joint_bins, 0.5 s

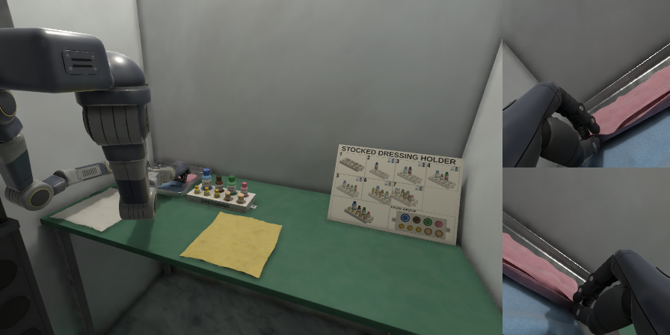R joints -37 32 7 46 -86 -31 89, 666 45 37, 62 0 -79, 79 0 62, 0, tips 16 32 124, 23 45 124, 6 45 125, -10 43 56, -22 42 51. L joints 30 20 -31 65 28 -8 -18, 667 255 37, 61 0 -79, -79 0 -61, 0, tips 16 -32 124, 24 -46 124, 6 -48 124, -10 -43 56, -22 -42 51. Torso joints 599. Base. Camera -319 -621 541, 89 29 -36, 32 -95 3

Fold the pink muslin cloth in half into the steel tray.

126 123 126 131 126 126 133 0 128 128 128 128 128 128 128 128 128 128 128 128 128 128 128 138 124 117 130 134 132 123 0 128 128 128 128 128 128 128 128 128 128 128 128 128 128 128 128 128 128 128
